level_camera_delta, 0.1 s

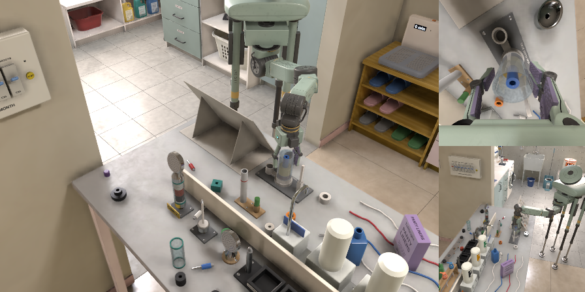R 233 953 1068, 0 100 -2, 96 1 29, 67. Base. Camera 1944, -1 64 77, 100 1 0

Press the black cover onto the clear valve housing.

R500487500 B500500500
